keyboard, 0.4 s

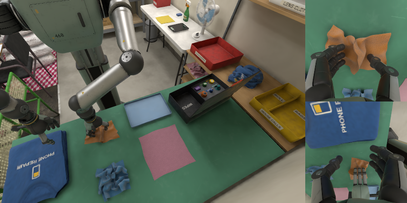R -508 662 280, 0 100 0, -36 0 93, 69, tips 0 -45 145, 23 42 147, 0 42 147, -23 42 147. L -324 784 356, -1 100 0, 95 1 32, 55, tips 0 37 145, 23 -35 146, 0 -36 147, -23 -36 146. Base. Camera 820, 0 81 59, 100 0 0

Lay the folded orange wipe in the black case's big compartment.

L> f5 w1 e1
